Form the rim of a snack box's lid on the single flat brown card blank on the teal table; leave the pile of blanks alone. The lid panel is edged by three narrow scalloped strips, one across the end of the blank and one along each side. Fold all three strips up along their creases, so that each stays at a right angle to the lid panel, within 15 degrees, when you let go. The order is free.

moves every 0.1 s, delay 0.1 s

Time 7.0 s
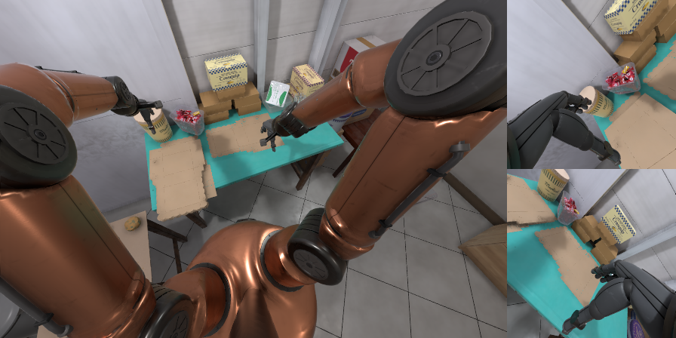C560 R513625356499600500463499593081t513490603i518589604m503590605r489590602e547522289 L409610363500600500536500407081t513510603i518411604m503411605r489410602e437531273

hold
Rm500499500
Ri498500500m500484499r500491501
Ri496500500m500463488r500464495
Ri496500500m501452468r502446473
Ri497500500m502463463r502455456
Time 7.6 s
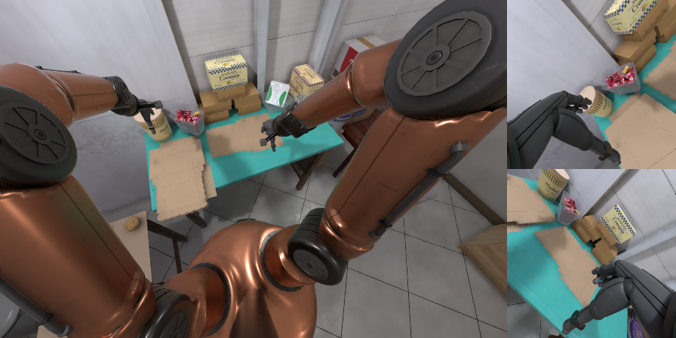C560 R513625356499600500463499593074t513490603i515589604m503564600r489567602e547522289 L409610363500600500536500407081t513510603i518411604m503411605r489410602e437531273

Rm502483472r502478459
Rr501496477
Rm500498494
Rm500499495r500500497
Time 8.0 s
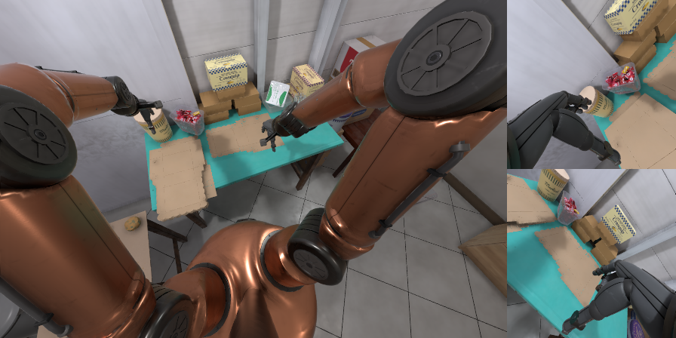C560 R513625356499600500463499593061t513490603i513589604m505537566r492533557e547522289 L409610363500600500536500407081t513510603i518411604m503411605r489410602e437531273

Lt506497501i500497499m500499500
Lt531478501i501492497m500492499r500497499
Lt549452489i503479488m500481496r499489496
Lt544430472i504473481m500470487r497477487
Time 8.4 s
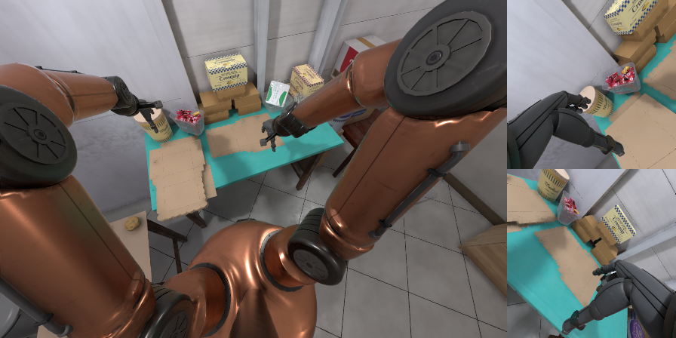C560 R513625356499600500463499593061t513489603i513589604m505536562r491533555e547522289 L409610363500600500536500407078t541493604i519403601m503402604r489406601e437531273

Lt512423460i504476481m500471483r496474483
Lt490444468i502486486m500483489
Li501497497m500492493r498492493
Lt488491496i501500500r499497497
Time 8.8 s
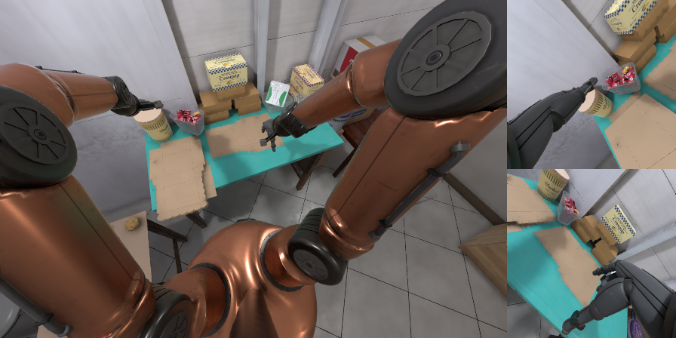C560 R513625356499600500463499593061t513489603i513589604m505536562r491533555e547522289 L409610363500600500536500407030t558420566i522381583m503375590r486382585e437531273

Lt493501504i501507507m500523514r500509507
Lt492508511i502516513m501570511r503549517
Lt486514514i501523516m501589478r506583495
Lt482515510i501518511m501568454r506576461
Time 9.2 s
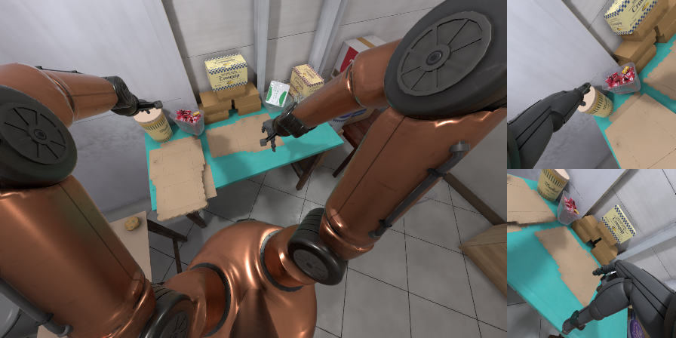C560 R513625356499600500463499593061t513489603i513589604m505536562r491533555e547522289 L409610363500600500536500407000t544423574i524395596m504439601r488427601e437531273

Lt484511505r504542449
Lt491504500i500506502
Lt497503501i500503501
Rt500501500i500499500 Lt499502501m500499495r500499496
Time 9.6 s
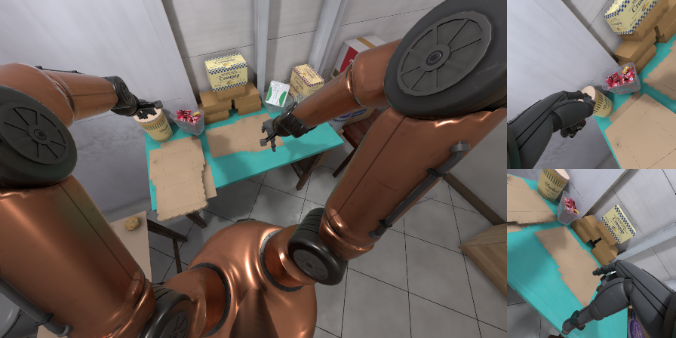C560 R513625356499600500463499593061t513489603i513589604m505536562r491533555e547522289 L409610363500600500536500407000t528432578i524407601m504467558r492469552e437531273

R494504504t500508501i499491500 L508505505501505500500
R484511510501501500500t500512496i500488495 L520514514502512500500t500502500
R476517515502502500500t500515490i500485488 L527522522502516499500t500501500
R473521517502502501500t500513487i500488487 L531526525503517499500
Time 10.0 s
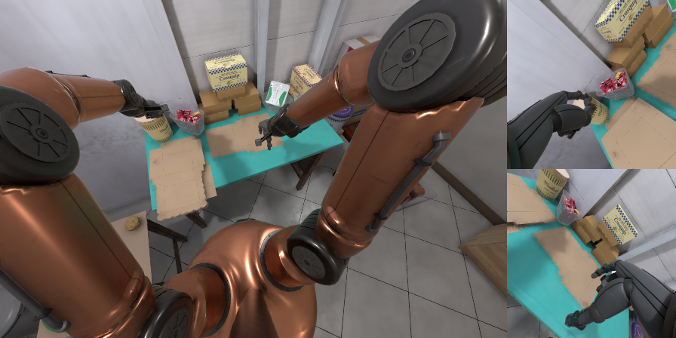C560 R508628359499600502464498593045t513499603i513577602m505536562r491533555e545523293 L414614368500600502525502403000t528434579i524408602m504466554r492468549e435532275

R472522517t500510490i500490492 L533528524504518500500
R473523516501502501500t501511494i501491497 L534530524503518500500
R473524516502502501500t500503500i501497499 L532532524503517499500
R475526516502502500500t501512497i502489496m500500498r500501498 L530534522503517499500
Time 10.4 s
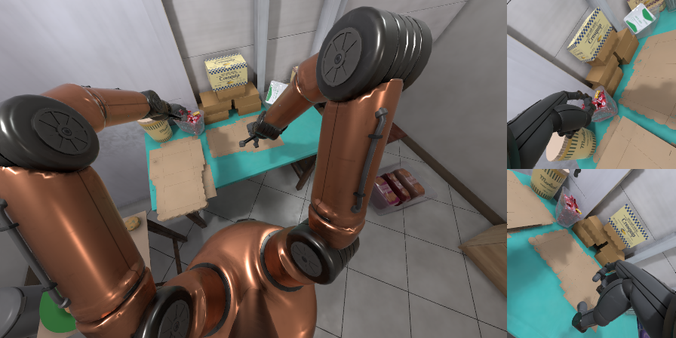C560 R494640367498600504467496594023t514514591i514564591m505536562r491533555e532532310 L431629380502600506495506400000t528434579i524408602m504466554r492468549e428545286

R477528514502502500500t500502499i500497499m500501500r500501500 L528536521503518499500
R477529513502502501500t500510497i501490498m500500499r500500499 L527537520504518499500
R479531513502501501500t500498500i499503502m500500501r500500501 L525540518504517499500
R481532512502501500500t500502500i500497500m500500499r500499500 L523541517503517499500
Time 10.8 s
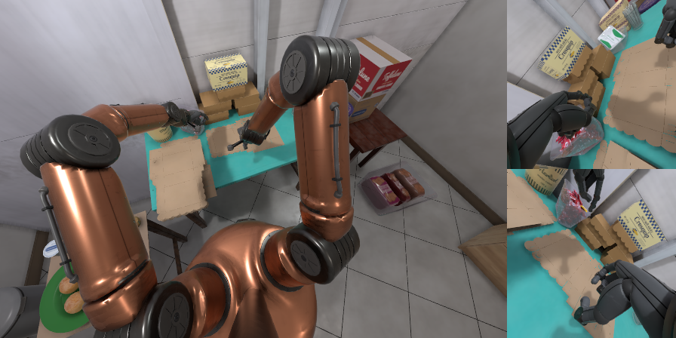C560 R486651373498600506470494595014t513520590i515557590m505537561r491534554e524540318 L442643388505599510472511405000t528434579i524408602m504466554r492468549e422559293

R483533510502502500500t500496501i499505502m500500501r500500501 L521543516503518499500
R485535509502502501500 L518545514503518499500
R488531507502502501500 L515540510503517500500
R492524504 L510531507503517500500
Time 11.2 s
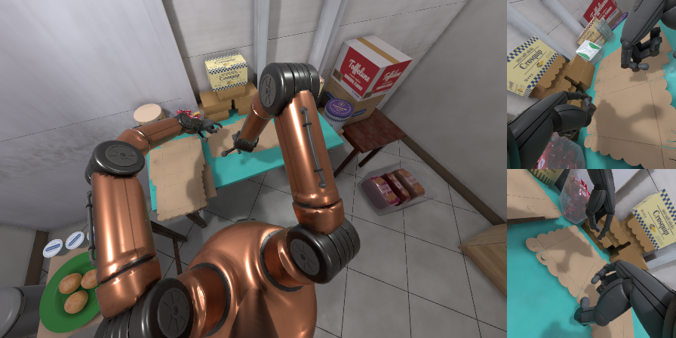C560 R478667378497600508472491596018t513518590i514560592m505536562r491534555e516554327 L451663394509599512447515416000t528434579i524408602m504466554r492468549e419585301

R496513502501501500500 L505518503503513499500
R499505501 L501507501
L501500500
hold
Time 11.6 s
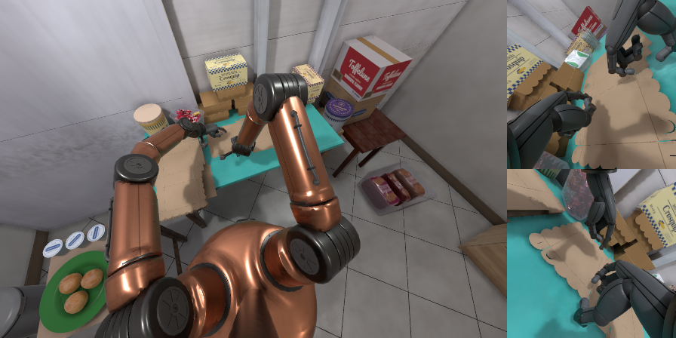C560 R477672379498600510474490596019t513517590i514561592m505536562r491534555e512561330 L453670396512598513436518425000t528434579i524408602m504466554r492468549e420600302

hold
hold
R500499499
hold
R500498500
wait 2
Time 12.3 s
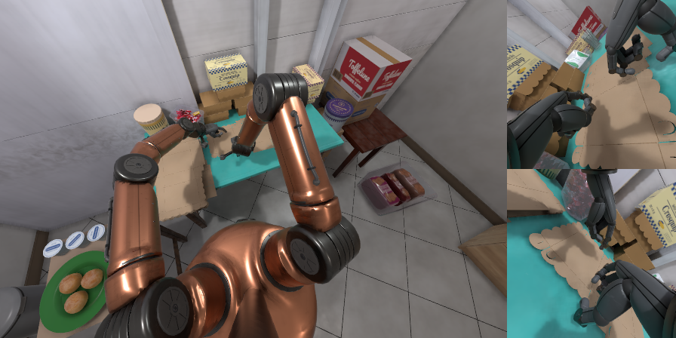C560 R477672379498600510474490596019t513517590i514561592m505536562r491534555e513560330 L453670396512598513436518425000t528434579i524408602m504466554r492468549e420600302

R501501501 L501502500
R503509506 L506512503500499500500
R506516511500501500500 L510522506
R505517509 L508522504
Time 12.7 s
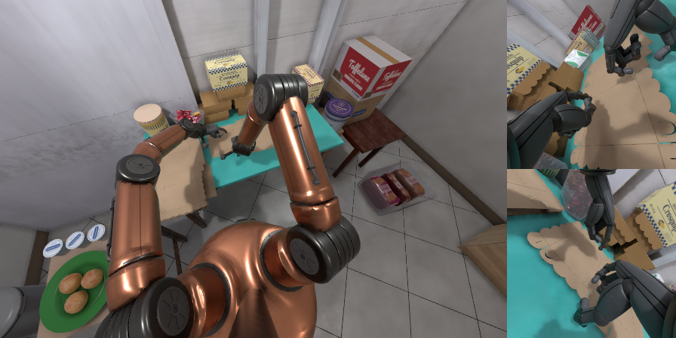C560 R478674381498600510474490596019t513517590i514561592m505536562r491534555e513564332 L455673397512598513437518425000t528434579i524408602m504466554r492468549e424605304

R501513503 L503515501
R499510499 L500510500
R500510499 L500509500500499500500
R500510500 L500506501
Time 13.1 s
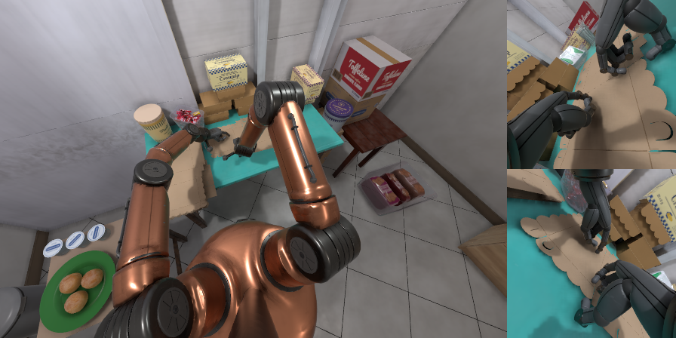C560 R478678383498599510475490596019t512518589i514561592m505536562r491534555e513567334 L456679398512598513437518425000t528434579i524407602m504466554r492468549e427609304

R500510500500500500500t502499502
hold
Rt502499503 Li499502501
R500509500t502498503i500501500
R498505502 L500505500i499503501
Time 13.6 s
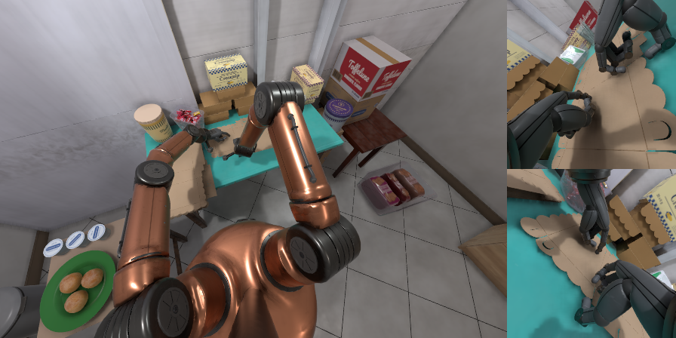C560 R478678383497599510475490596018t513518588i514561591m505536562r491534555e513567334 L456680398512598514437519424000t528434579i525406601m504466554r492468549e426610305

R496502504t503498504 L500506500
R495501506t503498504 Li499503502
R497502506t503498503
R498502505 Li498504502
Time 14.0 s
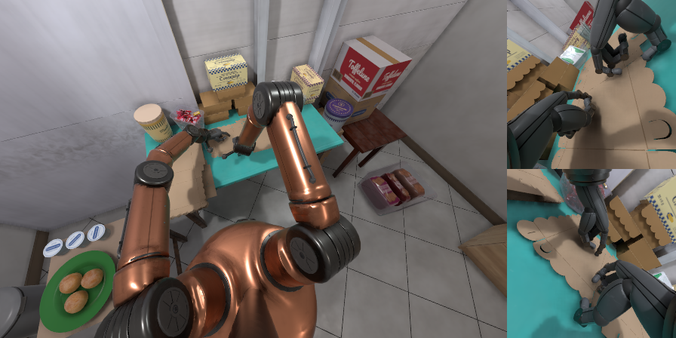C560 R477678385498600510474490596020t514516591i514562591m505536562r491534555e512567333 L456680398512598515437519424000t528434579i525406601m504466554r492468549e426610304

R499500503
R499498503t502501501 Li498505502
R499495503
R498492505t501504499
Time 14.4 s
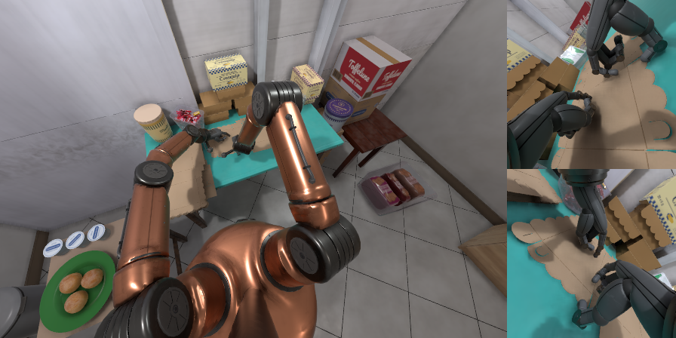C560 R477677386498600510475490596023t515513593i514562591m505536562r491534555e512566333 L456680398513598515437520424000t528434579i525406602m504466554r492468549e426610304

R497491507 Li498505502
R496492510t501506498
R496494512t501507498 Li499506502
R496497514t501508497 L501505499i500507502
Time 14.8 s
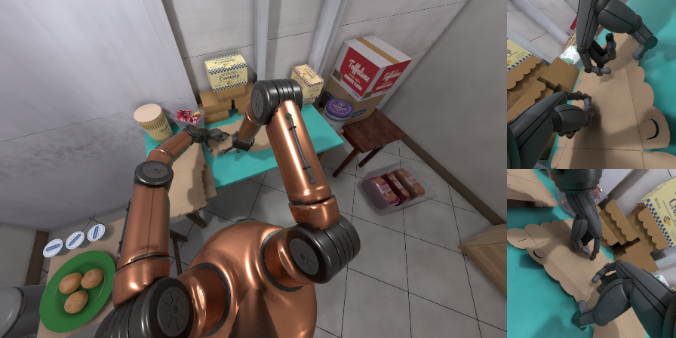C560 R476674388498600509474490596024t514513592i514562591m505536562r491534555e511565332 L456680398513598515438519424000t528434579i523405601m504466554r492468549e426610304

R496500513t500509497
R496504512t500509498
R498504508 Li502509503
R501491500
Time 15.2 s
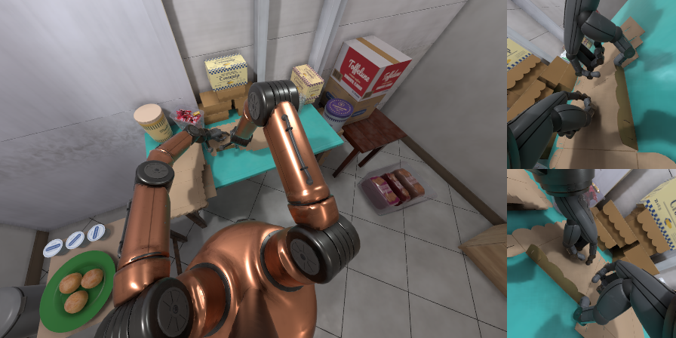C560 R474674393498600509474490596017t514520589i514562591m505536562r491534555e509567332 L456680398512598515438519424000t528434579i522405601m504466554r492468549e427610304

R503479495t500502500 Li502510503
R506473497t500497501 Li502510503
R508473501t499495501 Li503510503
R505483501t499495501
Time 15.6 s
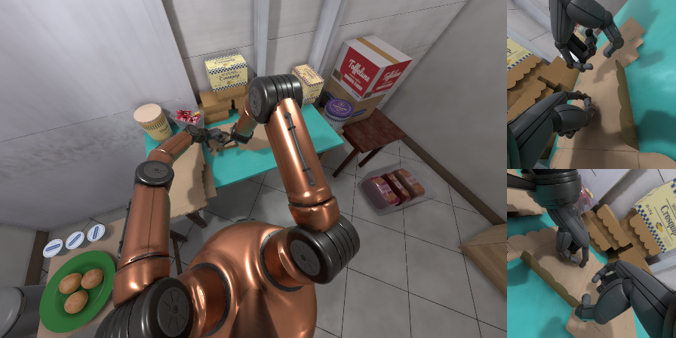C560 R476666392497599510475490596015t514522589i514562591m505536562r491534555e510560329 L456680398512598515438519424000t528434579i522406601m504466554r492468549e427610304

R502494500 Li503510503
hold
Li503511504
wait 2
R500501501 Li502512504
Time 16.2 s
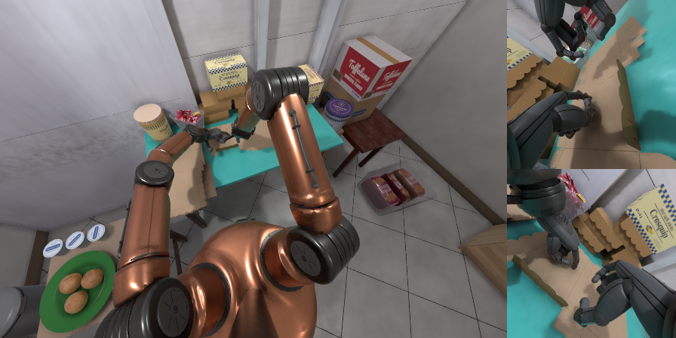C560 R477662392497599510474490596019t514517590i514562591m505536562r491534555e511556327 L455680398512598515438519424000t528434579i524406601m504466554r492468549e427610304

hold
Li502511503
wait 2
Rt503502501i500502502m500500501 Li501511503
Rt522513503i500516506m499499513r500499506
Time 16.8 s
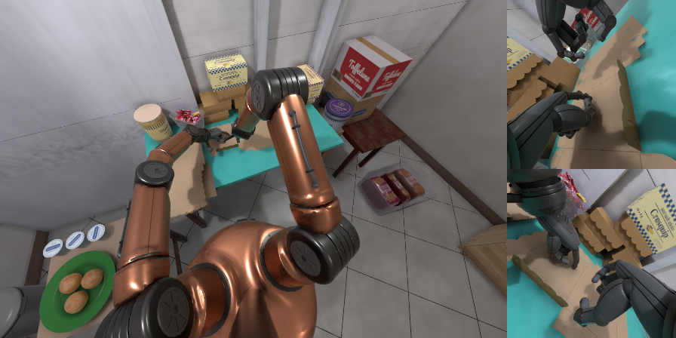C560 R477662392497599510474490596019t514517590i514562591m505536562r491534555e511557328 L455680398512598515439520424000t528434579i525407602m504466554r492468549e427610304

Rt538530497i501536504m498524538r499505526 Li501512503
Rt540545485i504550492m498568538r496539545
Rt522553473i508539488m499586514r493582525
Rt500546471m500569491r491581503
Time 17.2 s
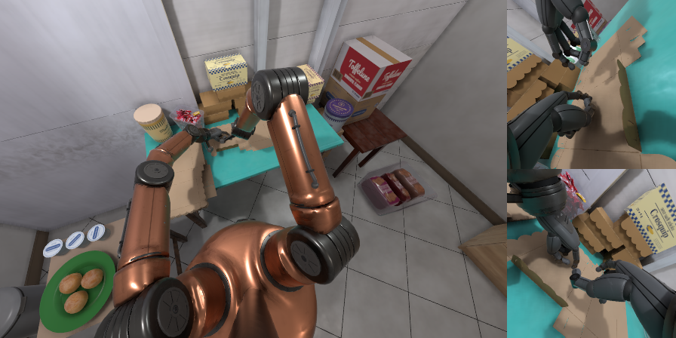C560 R477662392497599510474490596031t559558581i517610590m503592606r486566601e511557328 L456680398512598515439520424000t528434579i524407602m504466554r492468549e427610304

Rt490529480i505508493r499554482
Rt492512492i503502498m500508494
Rt496498505i502495505m500480511r502497502
Rt493490512i502488510m501433509r503455517
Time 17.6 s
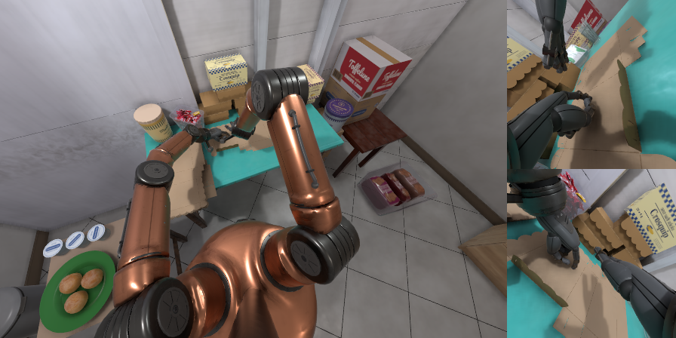C560 R477662392497599510474490596021t551585563i523616585m503620594r485619585e511557328 L456680398512598515439520424000t528434579i524407602m504466554r492468549e427610304

Rt485485515i502479515m501413477r506419498
Rt479486511m501433454r506422464
Rt483491506m500471456r504454451 Li501512504
Rt491494503i500494503
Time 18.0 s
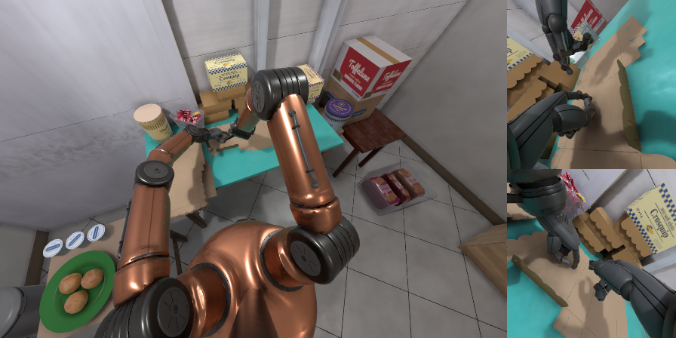C560 R477662392497599510474490596000t531570578i524597600m504533563r491532564e511557328 L456680398512598515439520424000t528434579i524407602m504466554r492468549e427610304

Rt497498500i500496502
Rt499498499m500500495r500500495
R500500509500498500500t500498500i500498501m500501496r500501496
R501500526499495499500
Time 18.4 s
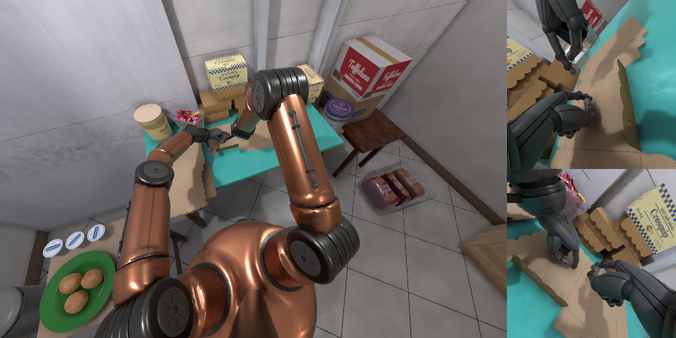C560 R477662394497599510473490596000t528567578i524593602m504533555r492531551e512557328 L456680398513598515439520424000t528434579i524407602m504466554r492468549e427610304

R500502541498492499500t499499501
R497504549497491499500
R495507549498492500500 Li501511503
R491511543499492500500
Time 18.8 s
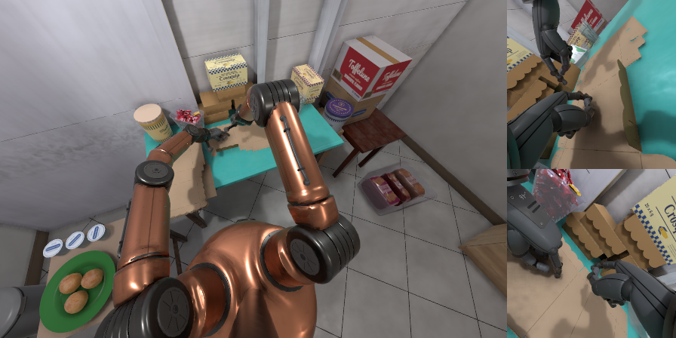C560 R477663411498600506463494593000t527566579i524592602m504534554r492532549e510566332 L455680398512598515439520424000t528434579i524408602m504466554r492468549e426610304

R489516537499492500500
R486522525498491499500
R486525514499492499500 Li501512503
R491520506500495500500
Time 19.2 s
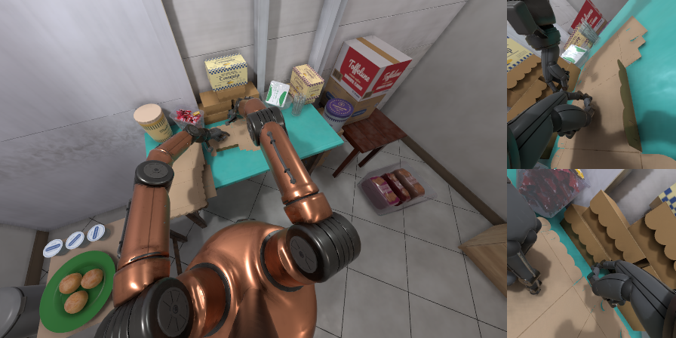C560 R471673424499600503450497587000t527566579i524592602m504534554r492532549e507595337 L456680398513598515439520424000t528434579i524408602m504466554r492468549e426610304

R497513502
R499509501
R500509500
R500509499
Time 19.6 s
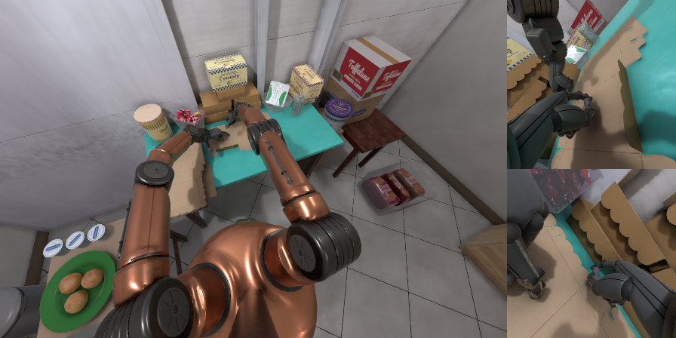C560 R470676426498600504449496586000t527566579i524592602m504534554r492532549e507601338 L455680399512598515438520424000t528434579i524408602m504466554r492468549e426610304

hold
hold
Li500511502
R502507497
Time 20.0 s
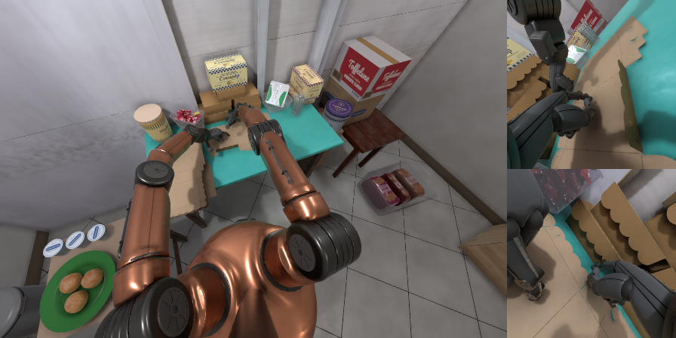C560 R470676426497600505449494586000t527566579i524593601m504534554r492532549e507601338 L455680399512598515438520424000t528434579i524408602m504466554r492468549e426610304

R503506492i499498501 Li500510503
R503504487
R502502485
R502501484
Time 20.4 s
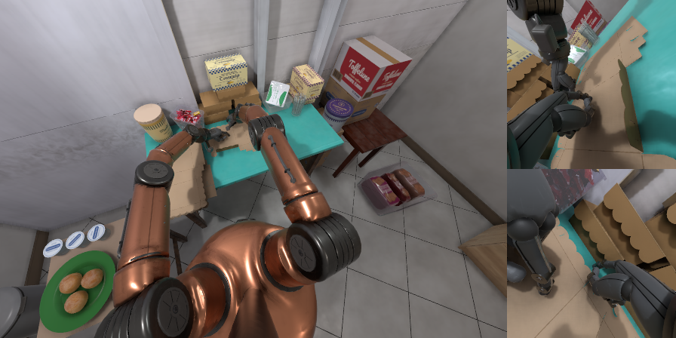C560 R471677423497600504449495586000t527566579i523598600m504534554r492532549e508596338 L456680398513598515438520424000t528434579i525408602m504466554r492468549e426610304

R503501485i501493503
R503500488i501493503
R502498492i501492503
R501495495
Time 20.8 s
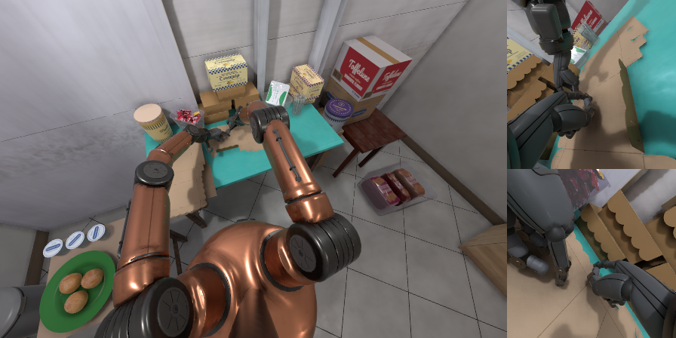C560 R472676418498600504449496586000t527566579i524597600m504534554r492532549e510588338 L456680398513598515438520424000t528434579i525408602m504466554r492468549e426610304

R500493496i501490504 L500506498
R501493494i501489504
R502494493i501489504
R502496491i501489503 Li498509503
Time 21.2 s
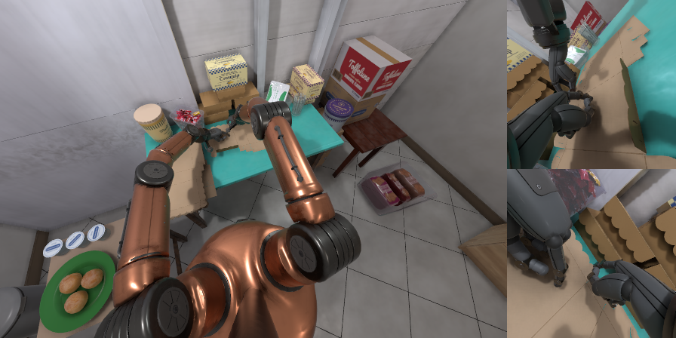C560 R472673416498600503449496586000t527566579i524594602m504534554r492532549e510584337 L456680398513598515438520424000t528434579i526409602m504466554r492468549e426610304

R503497491i500492502
R503500491
R503500493
R502499494 L500504498i498508502
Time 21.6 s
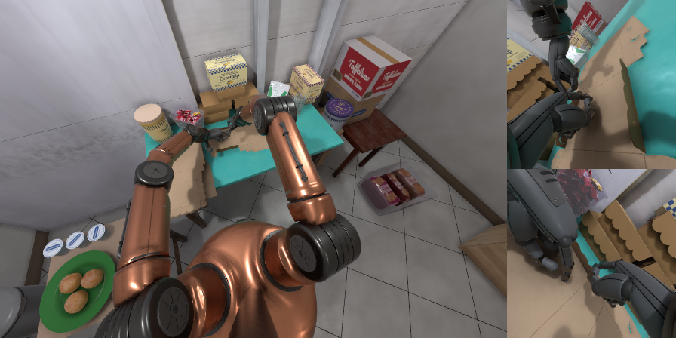C560 R474672412498600503449497586000t527566579i525587603m504534554r492532549e513579337 L456680398513598515438520424000t528434579i525409602m504466554r492468549e426610304

R500494500i499498500 L500499498
R498489504i499499500 L499493498498499502500i498508502
R498482504i500503499 L495491497499493502500i498506502
R500480500500499500500i500506499 L491491496499486501500i499501501
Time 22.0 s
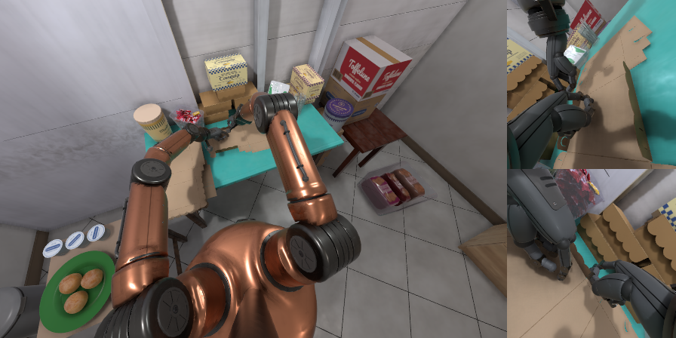C560 R473669412498600503449497586000t527566579i524585604m504534554r492532549e512577336 L455678397511598514439518423000t528434579i523415604m504466554r492468549e425608304

R502485494500493501500i500506499 L488492495499484500500i501494498
R504492489500487501500i500504499 L487493494499484500500i502493498
R505496486500485501500 L487494494499483500500i501494498
R504499484501484501500e526498504 L487493494499483500500
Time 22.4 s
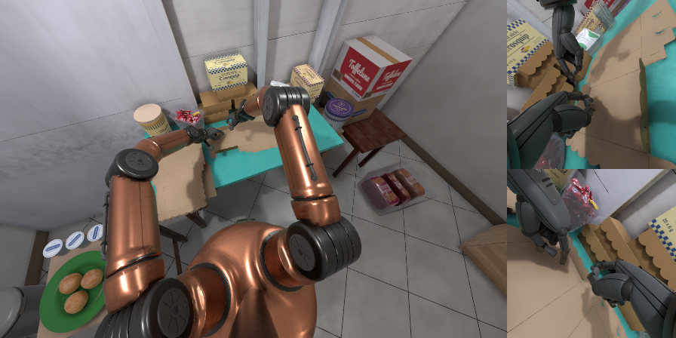C560 R474664409497600503438496578000t527566579i524592602m504534554r492532549e518572336 L450675395508599515459517410000t528434579i524410603m504466554r492468549e421595303

R503505486501484501500e523504504 L486494493499484501500
R500511489500485501500e520513506 L486494493499484501500
R499515493500485501500e516520507 L487495494500484500500
R498516495500485501500 L486496493500484500500
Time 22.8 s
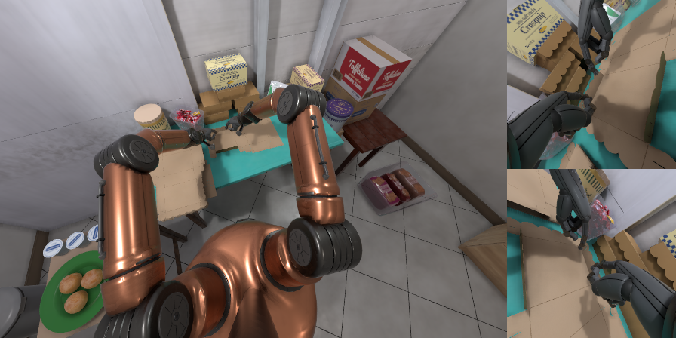C560 R475668404495600503419494559000t527566579i524592602m504534554r492532549e530576339 L443672392503599516486516402000t528434579i524408602m504466554r492468549e428580304

R497514497501485501500 L486497492499483500500
R497513498501486501500 L487499493499483500500
R499513499500492501500 L487502493499484501500
R499513499 L488505493499484501500
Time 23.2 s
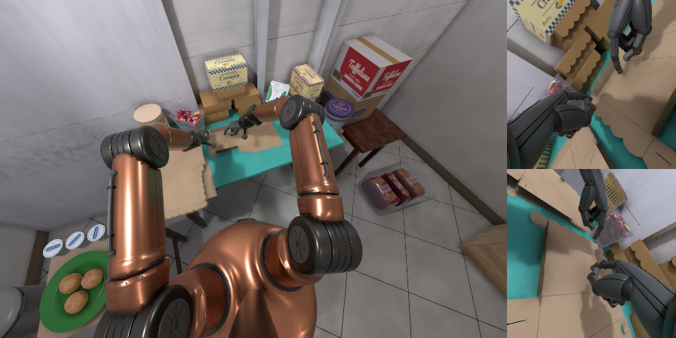C560 R474673403494600503410493543000t527566579i524592602m504534554r492532549e532584340 L437672390500599515509515401000t528434579i524408602m504466554r492468549e436575305

R500511499 L493508495499484500500
R500509500500500500500 L497508498499485500500
R500507500 L499504500500491501500
hold
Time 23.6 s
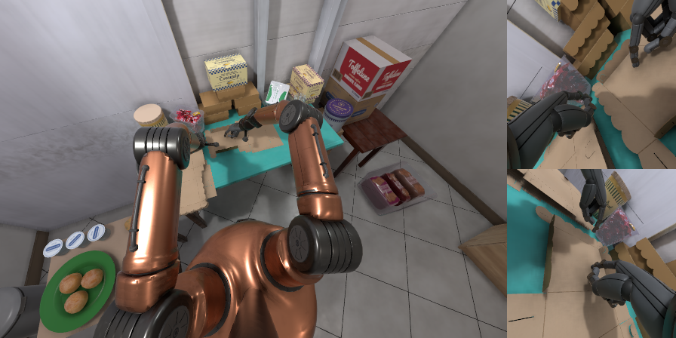C560 R473677403493600503410492542000t527566579i525594601m504534554r492532549e532588341 L434675388496599513530514406000t528434579i524408602m504466554r492468549e449575307

Ri499498501
hold
R500505499i499497501 L499501499
L495503496500499500500
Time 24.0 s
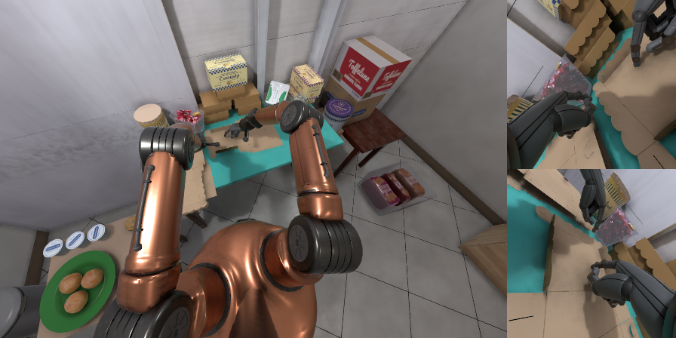C560 R474677403492600504410491542000t527566579i525594601m504534554r492532549e533589341 L434675388495599514531514406000t528434579i524408602m504466554r492468549e452576307

Ri498497501 L492505493
Ri498496501 L495509495
Ri498496502 L498512499
R500505499 L500512500
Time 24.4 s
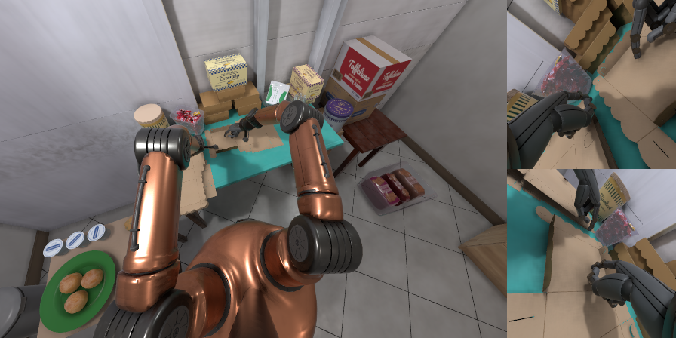C560 R474677403492600503410491542000t527566579i525594601m504534554r492532549e533589341 L432678386495599514532514406000t528434579i524408602m504466554r492468549e449576307

L500509500
hold
Ri499495502 L500504500499499499500i501501500
L500504500
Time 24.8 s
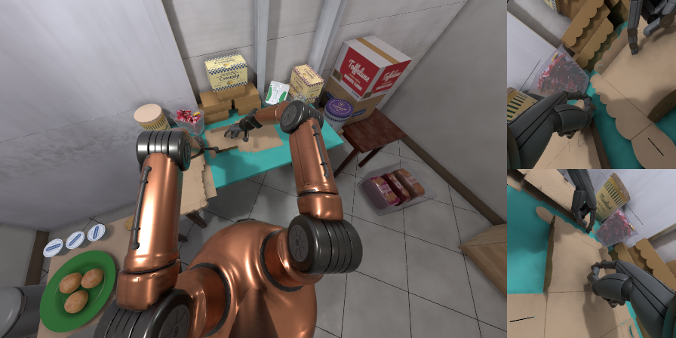C560 R474677403492600504410491542000t527566579i524594602m504534554r492532549e533589342 L432680386496599515533515407000t528434579i524407602m504466554r492468549e449579308

L500504500498500500500
Ri499495502
hold
Ri499494502 L501504500i500502501
L507503501498501500500
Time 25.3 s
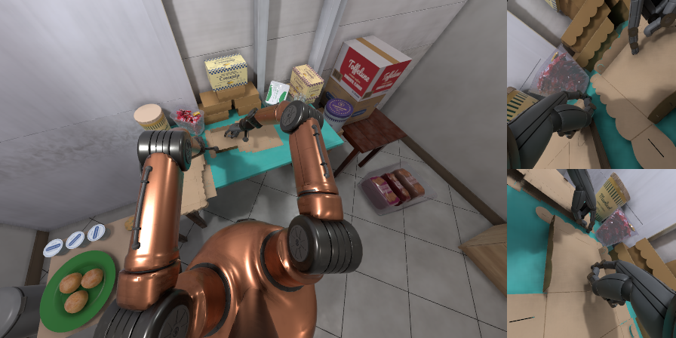C560 R473677403492600504410491543000t527566579i524593602m504534554r492532549e533589342 L432680386495599514533515407000t528434579i524407601m504466554r492468549e449579308

L512501502498502500500
L514501503
L511501503499501499500i502504502
L507498502
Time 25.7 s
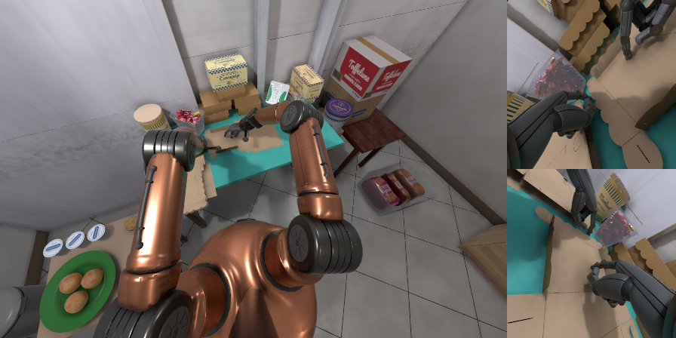C560 R473677403492600504410491543000t527566579i524593602m504534554r492532549e533589341 L435680387495599514531515406000t528434579i523406601m504466554r492468549e452579308

L504495501
L505493501i503503501
L506493502499503500500i504502500
L505494502499509500500
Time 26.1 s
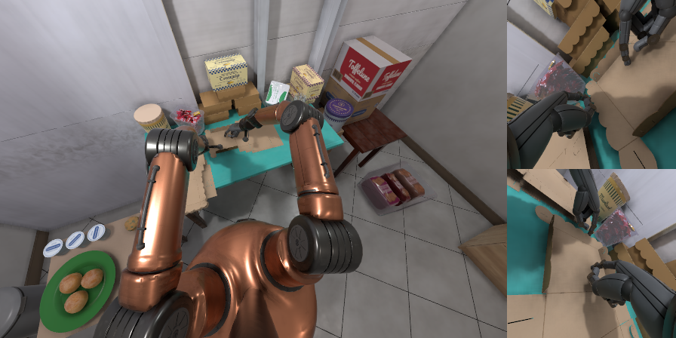C560 R474677403492600504410491543000t527566579i524592602m504534554r492532549e533589341 L437678387496599514532514406000t528434579i522408602m504466554r492468549e454578308

Ri498494502 L503496502500514500500i505502500
L500497503500516500500
L500499503500517500500i502501500
L499500504500517500500
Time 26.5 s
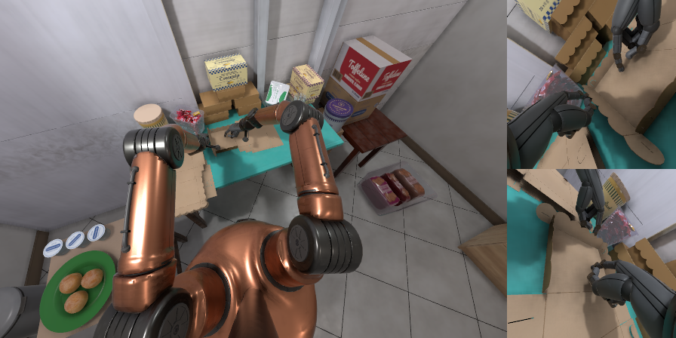C560 R473677403492600504410491543000t527566579i524593602m504534554r492532549e533589342 L438676388498599514515514402000t528434579i526409602m504466554r492468549e443576306

L497500504500516500500
L495500503500516500500
L492499502500516500500i500500501
Ri499494502 L487495501500516500500i499499500
